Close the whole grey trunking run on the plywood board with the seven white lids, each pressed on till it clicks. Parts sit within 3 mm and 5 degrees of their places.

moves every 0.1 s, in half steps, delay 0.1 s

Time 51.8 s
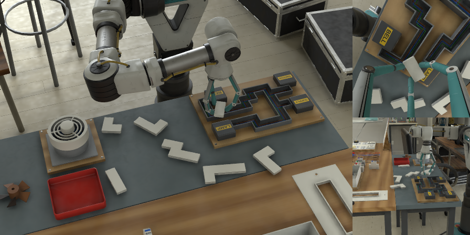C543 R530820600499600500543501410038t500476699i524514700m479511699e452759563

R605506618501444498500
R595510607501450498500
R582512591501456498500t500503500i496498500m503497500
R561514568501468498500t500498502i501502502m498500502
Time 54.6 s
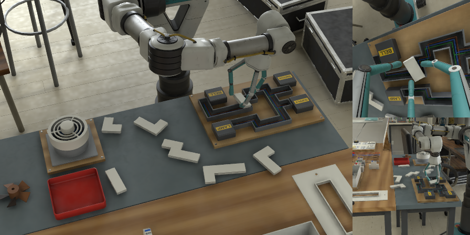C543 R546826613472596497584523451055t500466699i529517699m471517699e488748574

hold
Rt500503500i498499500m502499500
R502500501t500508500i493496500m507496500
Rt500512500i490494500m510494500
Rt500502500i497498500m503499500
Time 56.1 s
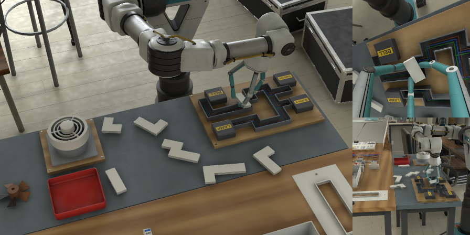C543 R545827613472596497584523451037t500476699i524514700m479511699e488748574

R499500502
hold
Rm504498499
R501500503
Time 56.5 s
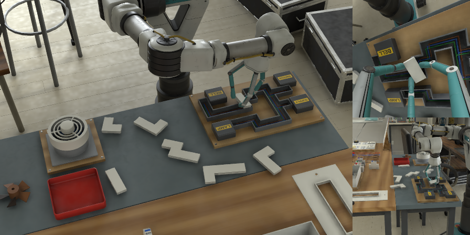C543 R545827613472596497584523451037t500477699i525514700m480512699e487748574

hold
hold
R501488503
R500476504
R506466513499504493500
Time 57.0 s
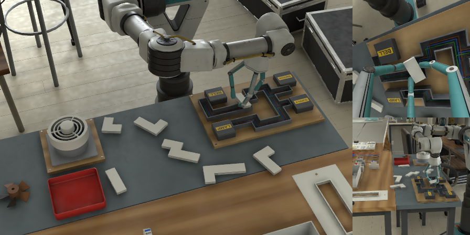C543 R545827613472596497584523451037t500476699i524514700m479511699e487748574

R510464523500510485500
R515472536500520472500
R518484546502526464500i493495498m504500499
R519498549504528463500t500502500i494496499m504501500
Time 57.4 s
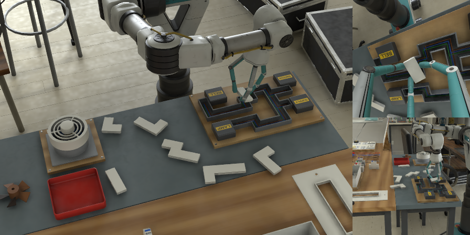C543 R548821616481598498583515445037t500476699i524514700m479511699e484745573

R517508544505526465500
R514516534504520474500
R510518523503514482500t500502499i493495498m503500499
R505514515
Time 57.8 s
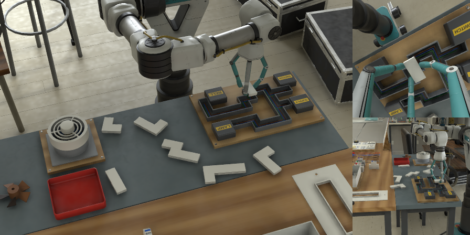C543 R551823623498600501576502435038t500476699i525514700m480511699e480747571

hold
hold
hold
hold
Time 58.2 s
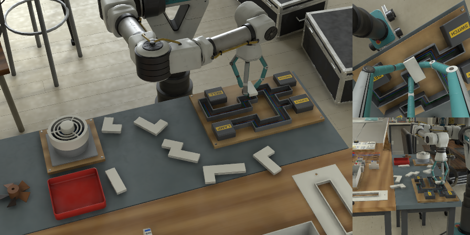C543 R552825624503600502574499433038t500476699i525514700m479511699e479749570

R502508501
R502516501
R502518501
R502514501
R501512503
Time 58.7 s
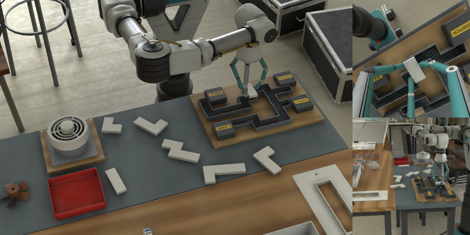C543 R552827624503600502574499433038t500476699i525514700m479511699e479750570

R501510503
hold
hold
R501504503500500500500t500503500i493496499m504499499
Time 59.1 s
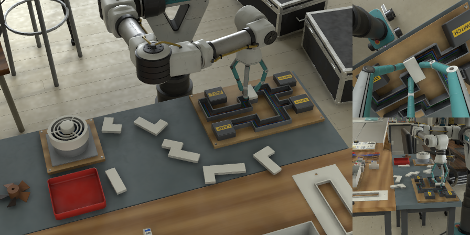C543 R552828624503600502574499433038t500476699i524514699m479511699e479751570

Rm505498499
Rt500504499i492495499
Rm506499499
R501498503500500500500i493495499
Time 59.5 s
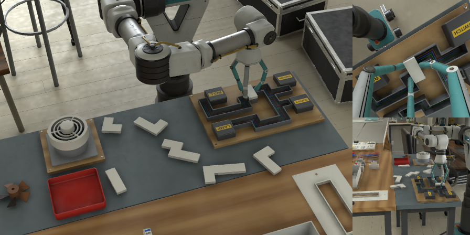C543 R552828624504600502574499433037t500476699i524514699m479510699e479751570

hold
hold
hold
Rt500502499i495497499m503500499
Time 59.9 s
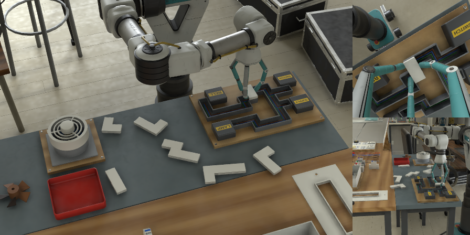C543 R552828624504600502574499433037t500477699i524514700m480511699e479751570

Rt500501500i499499500m501500500
Rt500499500i501500500m499500500
Rt500498500i501501500m499501500
Rt500497500i502501500m498501500
Rt500497500i502501500m498502500
Rt500495500i504502500m495504500
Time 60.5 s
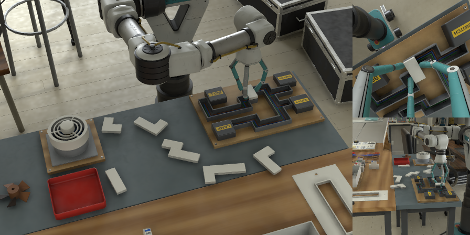C543 R552828624504600502574499433042t500474699i526515700m477511699e479751570

Rt500495501i505502500
hold
Ri501500500
R501494503i499500500m499501501
R501478503
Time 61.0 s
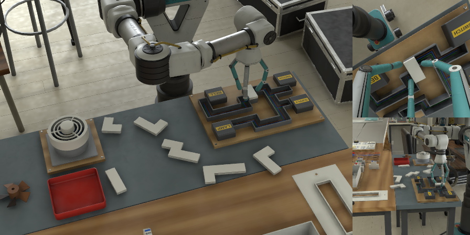C543 R552828624504600502574499433053t500468700i531517700m473515699e479751570

R500468500499504493500t500505500i496498500m503499500
R500470500500514474500t500510500i492495500m509495500
R497480501503524456500t500505500i489494500m510495500
R497490501507530445500t500505500i495497500m504498500
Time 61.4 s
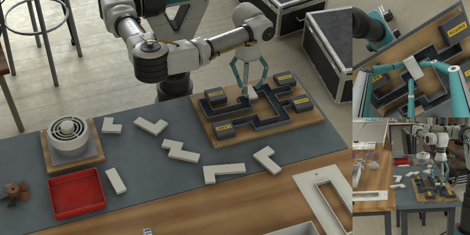C543 R553824624511599502571493430039t500476700i524514700m478513700e472749568

R497498501510530439500t500503500i495497500m503499500
R499504502512530438500t500506498i494497498m506496498
R500510504514526445500t500501500i499499500m501499500
R500514506511516463500i500500501
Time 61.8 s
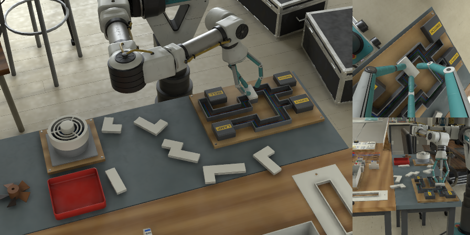C543 R554823623540591501555477419028t500480699i518510699m483510699e459754564

R502522505t500499501i501501501
R503536503
R506544502t500497501
R507542499t500495502
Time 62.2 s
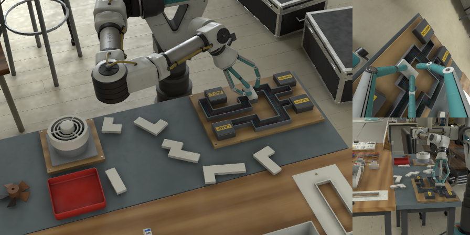C543 R555825624556583502545472415024t500485697i518510700m486513698e449762563

Rt500492504m494496502
Rt500489505
R509536493t500487506m491495503
Rt500485507m490494504
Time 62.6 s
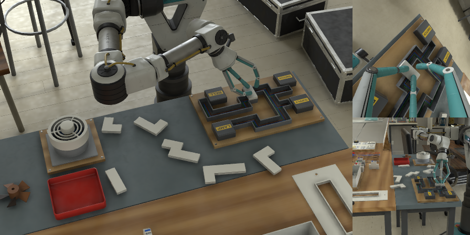C543 R554825625556583503545473415022t500487696i517510700m488514698e449763563

R509534493t500484507m489494504
R511514494t500482507m488493504
R509490493t500481506i501500500m486493503
R492470477490510504500t500475505i506503500m479497502
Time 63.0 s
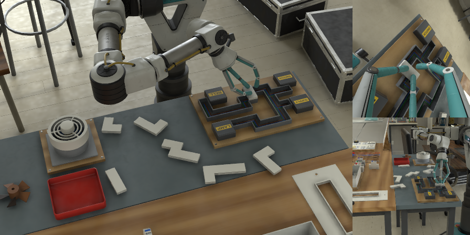C543 R554825624556583503545473415022t500484698i517510700m487511699e450762563

R466456461481518505500t500470503i511506500m473505501
R435454437473530508500t500473500i511506500m475510500
R413462415470540510500t500494498m496508499
R402474400475546507500t500509498m507505499e422442505
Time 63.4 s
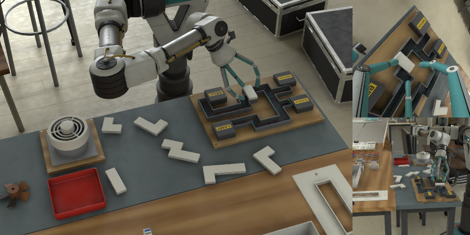C543 R549819616552584488536466413072t500451702i529516700m458514700e446752563

R400484390484548507500t500513498m511502499e396462507
R399492388494548504500t500509499
R399498386499546502500
R399506388500546500500
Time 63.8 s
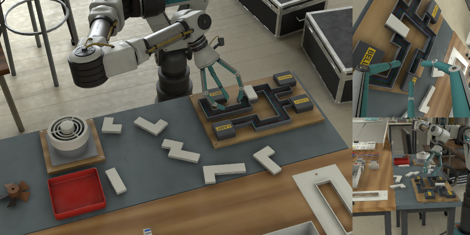C543 R531816596544584469513460409058t500464699i530517700m469518699e426748565

R399510388502546501500
R403514387508546507500
R408518387518546514500
R420522394533540524500
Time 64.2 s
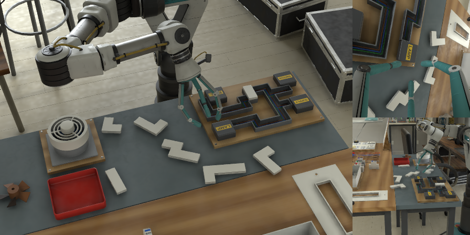C543 R515818579535585461492461408057t500465699i530517700m469518699e410750570

R434524407547534534500
R451524424555526535500e508506497
R465528438556522533500
R475532455545516527500
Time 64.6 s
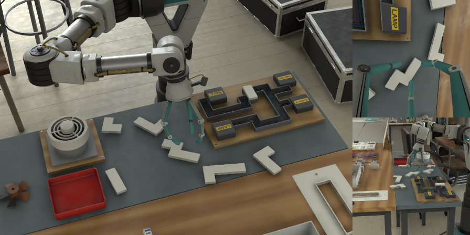C543 R500823563511598481476484404057t500465699i530517700m469518699e405752572

R482536469533512520500
R488530482
hold
hold
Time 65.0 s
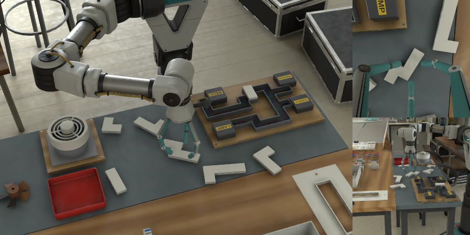C543 R497829558500600499471499404057t500465699i530517700m469518699e408755570

R501500503500500500500
hold
hold
R502510501
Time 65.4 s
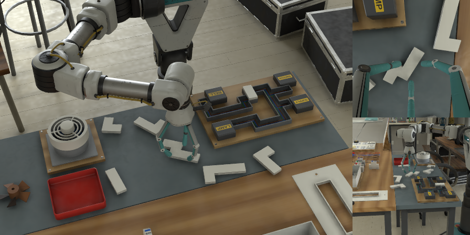C543 R496830558500600500471500404057t500465699i530517700m469518699e408755570

R502522501
R501528503
R501524503
R501514503
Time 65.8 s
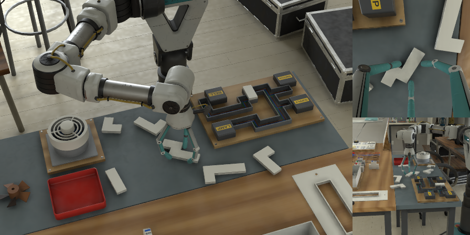C543 R496833558500600500471500404057t500465699i530517700m469518699e408757570

hold
hold
Rt500503500i497498500m502499500
Rt500508500i492496500m507496500
Rt500512500i489494500m510494500
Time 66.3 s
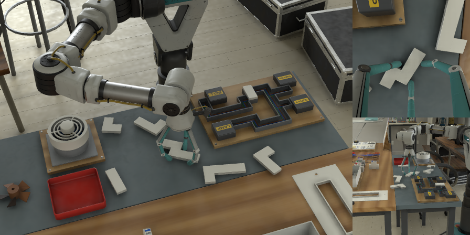C543 R496835558500600500471500404056t500466699i530517700m470517699e408758570

Rt500510500i495497500m510494500
Rt500499500i500499500m504498500
Rt500504499i495496498m503497499
Rt500507498i490493497m505495498
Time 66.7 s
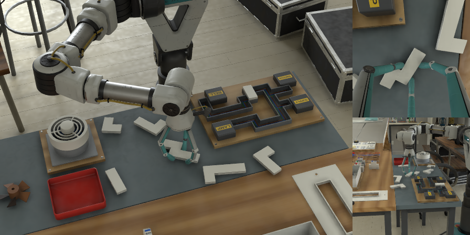C543 R496835558500600500471500404042t500472700i523514700m478514700e408758570

Ri492495498m504496498
Rt500508498m505495498
Rt500507498i496495498
Ri496494499m504495499
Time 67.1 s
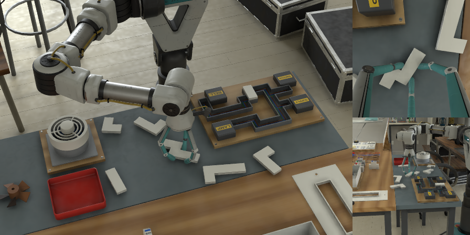C543 R496835558500600500471500404038t500473700i520513699m479513699e408758570

hold
hold
R501486503
R504474506i497493498m503495498
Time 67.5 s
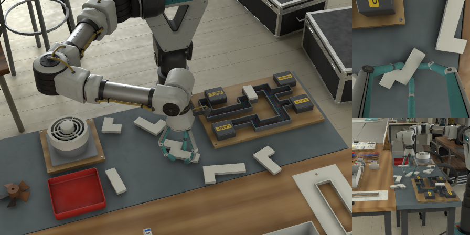C543 R496835558500600500471500404038t500473699i520513700m479513699e408758570

R517456516
R535446531500496500500
R566446555500490500500m502495500
R591452578500482500500e583472477
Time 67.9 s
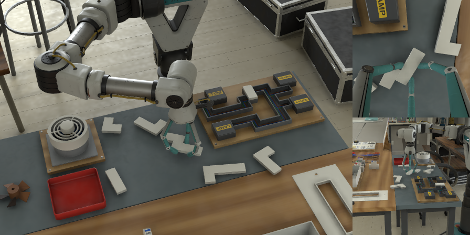C543 R499828561500600500472500404038t500472699i520512699m479513699e410755569

R610462592499478502500
R617468599500476500500
R618478602500476500500
R618482602500474500500
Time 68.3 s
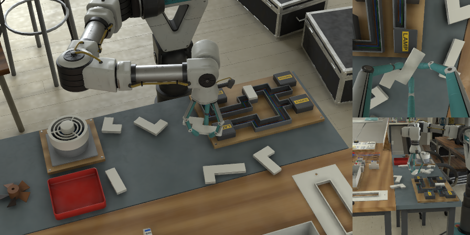C543 R517822575500600500484500401038t500472699i520512699m479513700e427751565

R618488602500474500500
R618490602500474500500
R618494602501474498500e636490516
R618494602501472498500e637490525
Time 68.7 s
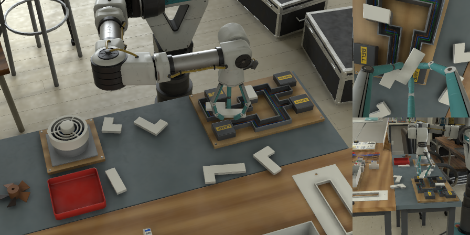C543 R537820591499600500498500400038t500472699i520512699m479513700e450749564

R618498604501472498500
R620502604501472498500
R620506603501472498500
R617508601500474500500
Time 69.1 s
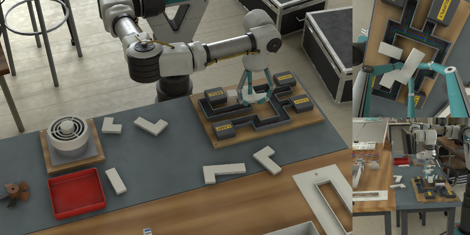C543 R557820607500600500515500401038t500472699i520512699m479513700e474748568

R603510591500476500500
R589512579501480498500
R567514557501484498500
R546516540501488498500
